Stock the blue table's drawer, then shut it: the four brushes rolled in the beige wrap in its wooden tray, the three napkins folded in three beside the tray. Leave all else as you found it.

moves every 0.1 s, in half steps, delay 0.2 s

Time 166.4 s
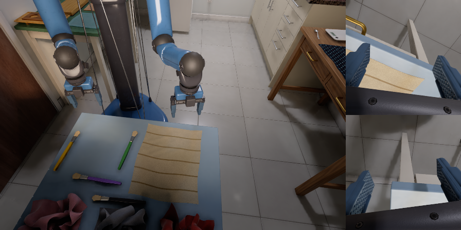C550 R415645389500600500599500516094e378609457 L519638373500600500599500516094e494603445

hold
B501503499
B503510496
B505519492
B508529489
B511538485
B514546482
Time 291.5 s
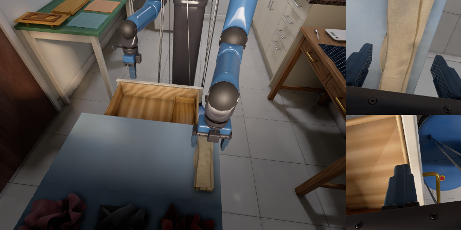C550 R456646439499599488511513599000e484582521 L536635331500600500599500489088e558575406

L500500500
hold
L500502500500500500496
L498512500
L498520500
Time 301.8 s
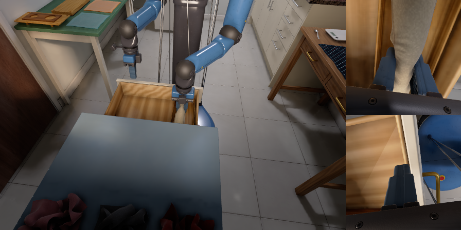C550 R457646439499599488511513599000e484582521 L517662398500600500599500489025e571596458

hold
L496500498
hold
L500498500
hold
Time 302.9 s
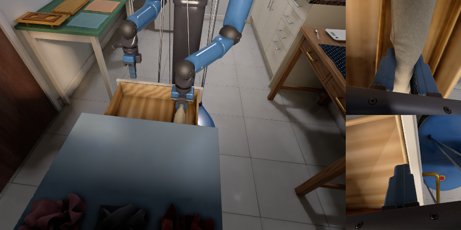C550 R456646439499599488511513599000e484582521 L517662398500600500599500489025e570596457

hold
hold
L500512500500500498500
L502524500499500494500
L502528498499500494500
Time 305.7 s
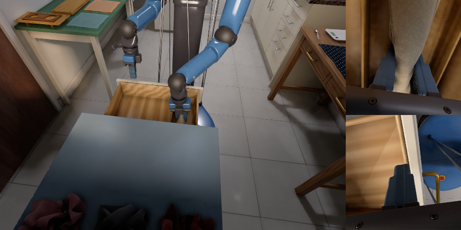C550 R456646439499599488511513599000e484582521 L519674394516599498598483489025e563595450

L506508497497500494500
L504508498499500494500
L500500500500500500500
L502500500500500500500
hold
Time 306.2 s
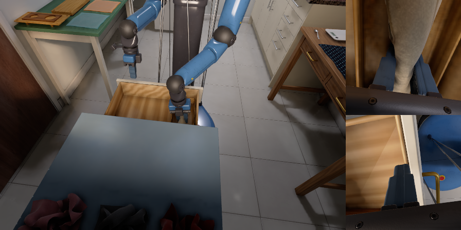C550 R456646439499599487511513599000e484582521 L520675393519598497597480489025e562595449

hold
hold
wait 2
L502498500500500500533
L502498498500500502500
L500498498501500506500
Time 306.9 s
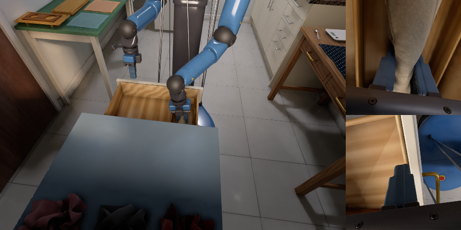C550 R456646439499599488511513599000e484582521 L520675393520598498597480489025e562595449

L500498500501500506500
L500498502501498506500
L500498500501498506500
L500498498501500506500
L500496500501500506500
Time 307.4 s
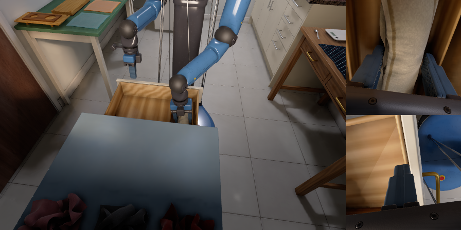C550 R456646439499599487511513599000e484582521 L520675393515599499598485490058e564595450

L498492502501500506500
L498488500
L500482500500500504503
L500478500501500506512
L500470500501500506500
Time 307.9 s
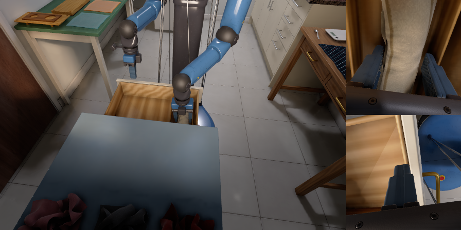C550 R456646439499599488511513599000e484582521 L520673393510599499599490489058e566595452

L498462500500500504500
L498456500501500506500
L500452500501500506500
L506452499501500506500
L514454496500502504492
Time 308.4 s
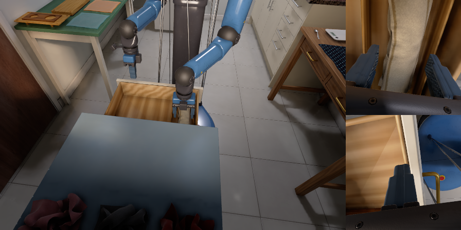C550 R456646439499599488511513599000e484582521 L520663393504600500599496489070e568596455

L533456490498510502500
L550456482496518500500
L562458479494522499500
L568460478494522499500
L570462478494522499492
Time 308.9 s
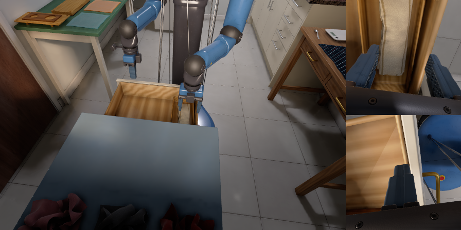C550 R456646439499599488511513599000e484582521 L528650390501600498598499480062e572596459

L570460476494522499500
L572460476494522499492
L566462478496522498500
L541476487498514498494
hold
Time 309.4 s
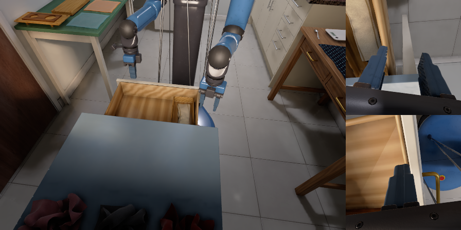C550 R456646439499599488511513599000e484582521 L548639384500600492591497460046e575596462

hold
hold
hold
R522502518504500500500
R545506537506500499500
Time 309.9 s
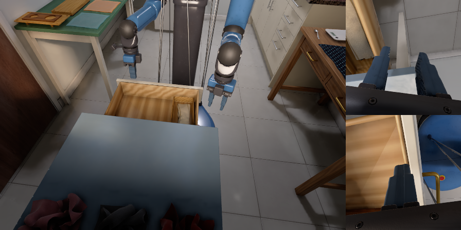C550 R456646439499599488511513599000e484582521 L551637383500600491590496456040e575596462

R551506544506500499500
R545508541506500499500
R527520527
R509534509
R502540500
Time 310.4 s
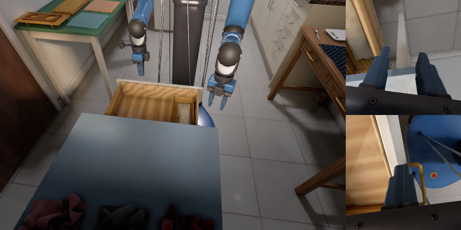C550 R467648448499600493511508599000e465576531 L551637383500600491590496456040e575596462

R502538498
R500538500
R500536500
R499522494
R498506484
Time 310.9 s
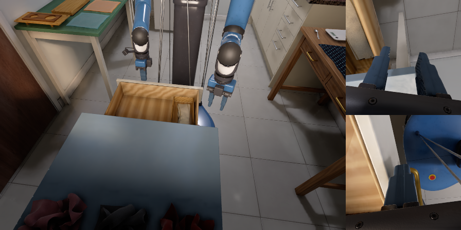C550 R468659448499600493512507599000e465578529 L551637383500600491590496456040e575596462

R498500480
R498500480
R497500474
R495500458
R494500452498500500500
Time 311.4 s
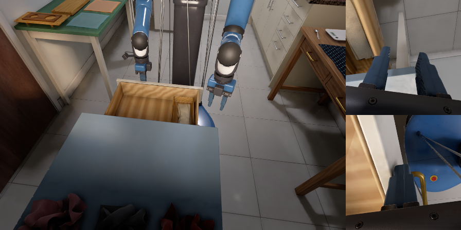C550 R467661445499600494512506599000e467581525 L551637383500600491590496456040e575596462

R495500452
R495500452
R495500454
R495500454
R495500454
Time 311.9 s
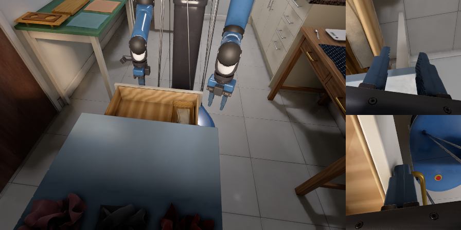C550 R466661435499600494512506599000e469586516 L551637383500600491590496456040e575596462

R495500454
R495500452
R495500454
R495500454
R497500454
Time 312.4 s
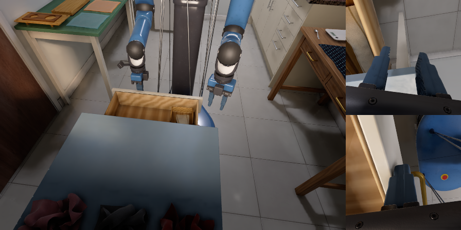C550 R465661425499600494512506599000e469591506 L551637383500600491590496456040e575596462

R497500456
R499500470
hold
R499500490
hold
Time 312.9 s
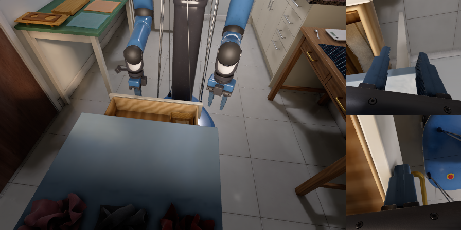C550 R464661417499600494512506599000e469593500 L551637383500600491590496456040e575596462

R501496492 L500500498500502500492
R502474496 L495500493500514500500
R502448500 L493498489502528498500
R504440500496498500500 L492498487502534498500
R506446497498498500528 L492498485502534498496
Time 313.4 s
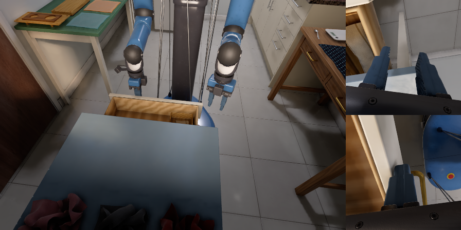C550 R464657417499600494512506599000e469592501 L550637382500600491586496450037e574596461

R508456485 L488496479502534498500
R512464466 L485496472504534498500
R515470454 L482498466504534498500
R516474450 L482498462502534498500
R516476448 L482496462502534500500
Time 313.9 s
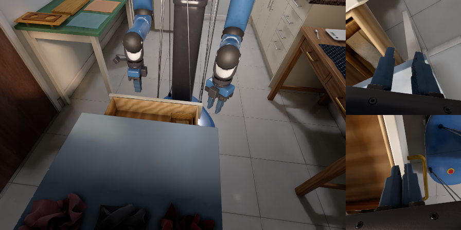C550 R466644412499600492511508599021e467594495 L547636376499600494565496424028e571596452

R518474448 L482496464502534500500
R518474448 L482496464502534498500
R518480444 L482496464502532498500
R519486437 L480498464500530498500
R521492433 L478498462500528500500
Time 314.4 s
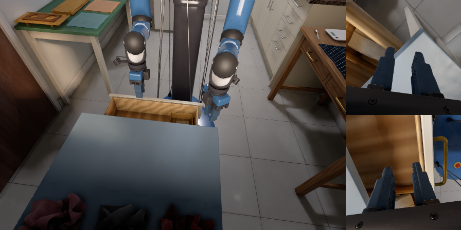C550 R471638398499600493511508599028e467596478 L542635365499600496537497407028e567593440

R522494429502500500500 L478498462500526500500
R522496427 L480500462500524500500
R522498425502500498500 L480500462502524500500
R522498425502500498500 L478498462502526500500
R522496425502500500500 L478498462500526500500
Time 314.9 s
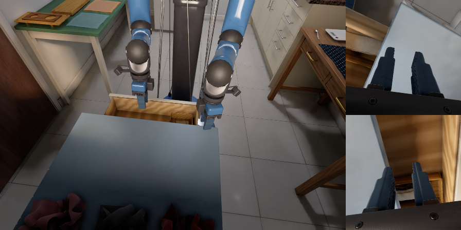C550 R477636378499600494511506599028e469595457 L536635355499600498512498401028e563589429

R524496427502500500500 L478500464500526500500
R524498427502500500500 L478500464500526500500
R522498425502500500500 L478498462500526500500
R522496425 L478498462500526500500
R522496425502500500500 L478498462500524500500
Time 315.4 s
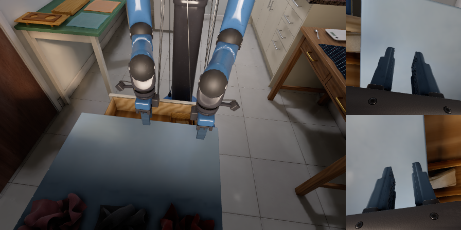C550 R484636355499600497511503599028e473587435 L529635344499600499484499401028e558584419

R522498427 L480498462502524498500
R521496433502500498500 L480498466502524498500
R513496458 L488498479500516500500
hold
R500500502498500500500
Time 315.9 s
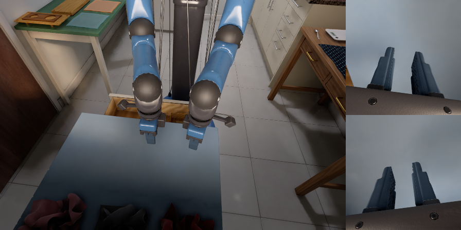C550 R489635337500600500511500599028e476575417 L524635334500600501463501407028e553576409

hold
hold
hold
B501498500
B504491500
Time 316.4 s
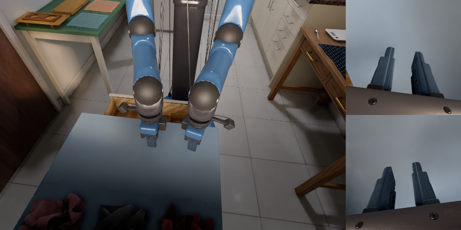C550 R489635338500600499511501599028e476576417 L524635335500600500463500407028e554576409

B509481500
B513471500
B517462500
B521455500
B524449500
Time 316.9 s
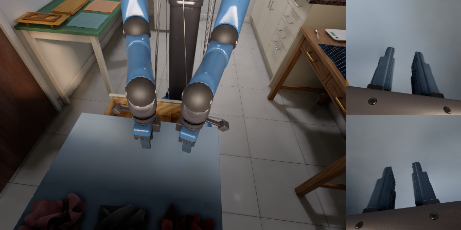C550 R480635335500600499511501599028e464576413 L515635332499600500463500407028e541576405

B526445500
B527442501
B527441501
B527441500
B526443499
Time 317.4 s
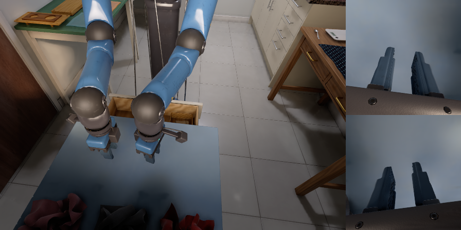C550 R448635324500600499511501599028e432576402 L483635321500600500464500407028e509576394

B524446500
B522451500
B519459500
B516467500
B511475500
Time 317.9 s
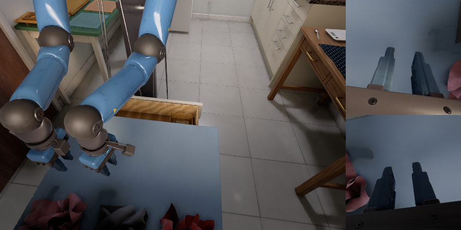C550 R414635313501600499511501599028e402576393 L449635310500600500463500407028e479576384

B507484500
hold
hold
hold
hold
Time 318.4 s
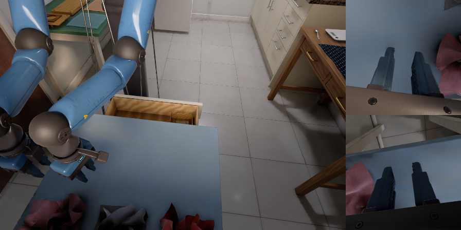C550 R406635310501600499511501599028e394576390 L441635307500600500464500407028e471576382

hold
hold
B500500500
hold
R502496502e500510500 Le500510500
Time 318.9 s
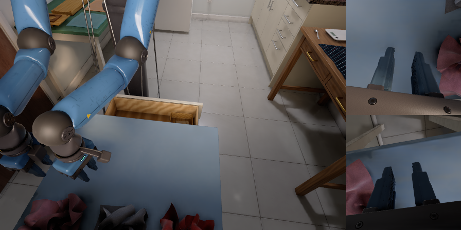C550 R407635311500600499511501599028e395576390 L442635308500600500464500407028e472576382

Re500520500 L502496502e500518500
R500498500e500524500 Le500524500
Re500528498 Le500528498
Re502532496 Le500532496
Re502534496 Le500534496
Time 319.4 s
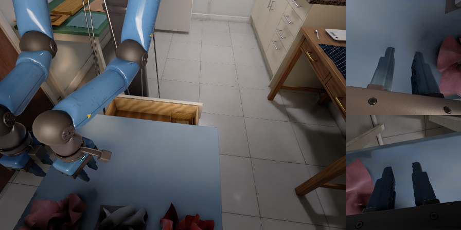C550 R408635311500600499511501599028e395581390 L443635308500600500464500407028e472581382

Re502534496 Le497534494
Re501536494 Le497534494
Re501536494 Le497534492
Re501534494 L500500500e497534492
R500500500e501530492 Le497530492
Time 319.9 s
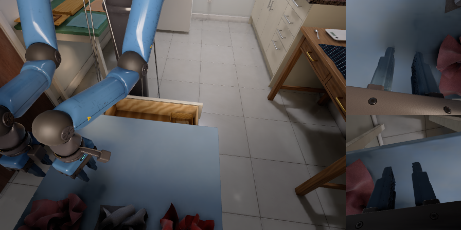C550 R408635311500600499511501599028e395591389 L442635308500600500464500407028e471591381

Re501526494 Le497526494
Re501522494 Le497522494
Re502518496 L500500500e497518494
Le500512496
R500502500
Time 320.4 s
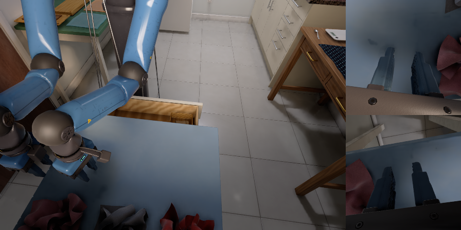C550 R408635311500600499511501599028e395598387 L442635308500600500464500407028e471598379

hold
hold
R500500502
hold
hold
R498506480 L498508482500504500500
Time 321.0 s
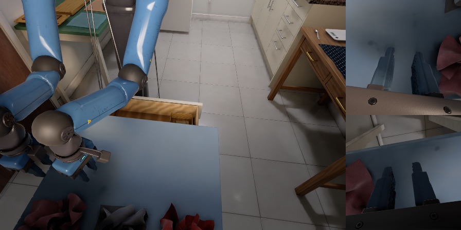C550 R408635311500600499511501599028e395598387 L442635308500600500464500407028e471599379

R497514460500502500500 L496514464500506500500
R498516450 L497516456500506500500
R498516450502502500500 L495516454500508500500
R499514452 L495514456498508500500
R499514452500502500500 L495514456498508500500
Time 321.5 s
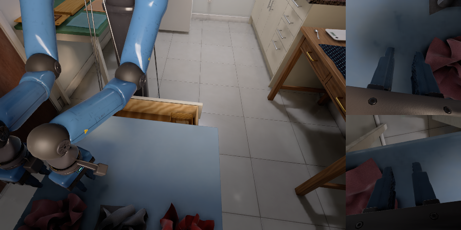C550 R407639301500600500512500599028e395590379 L441639299500600501459501409028e469592372

R497514452498504500500 L495514456498508500500
R497512456 L495512460500506500500
R499508474 L497508476500504500500
R501502492500500500500 L499502492
hold
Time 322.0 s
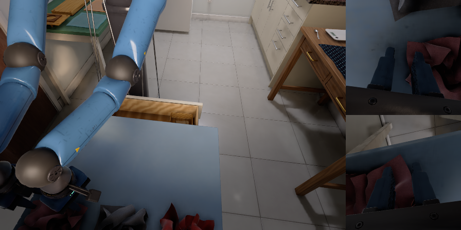C550 R406642289500600500514500599028e396575368 L440642288500600501453501412028e467580363

hold
hold
hold
R500500502
hold
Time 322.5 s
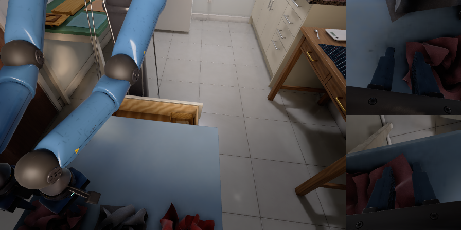C550 R407642289500600500514500599028e396574368 L440642288500600500453500412028e467580363

hold
hold
R500500500500490500495 L498502498500490500495
R500504500500482500500 L495504494500478500500
R498504500500478500500 L495502494500474500500
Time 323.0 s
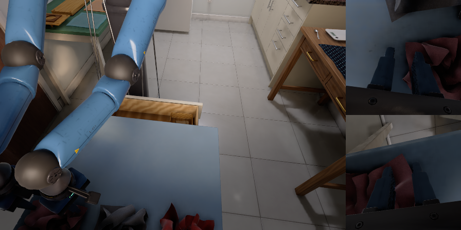C550 R407642290500600500509500600028e396575368 L440643288500600500458500409028e467580363

R498504502500476500500 L495502494500474500500
R500506502500478500500 L496506496500474500500
R500506500500480500500 L495506494498476500500
R500506500500486500500 L498506496498486500500
R500510502 L500510498
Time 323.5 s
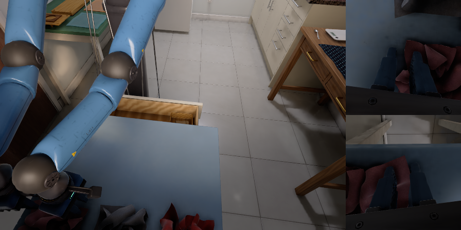C550 R406644290500600500489500599023e396574368 L439644286500600500480500402023e466577361

R500514502 L500514498
R500512500 L500512500
R500506500 L500506500
R500502500
hold
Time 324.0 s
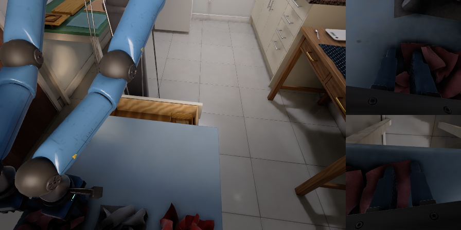C550 R406647290500600500488500599023e396573368 L439647286500600500480500402023e466575361

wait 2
R500502500 L500502500
R500504500 L500506500
R500504500 L500506500
R500506500 L500506502
R500508500
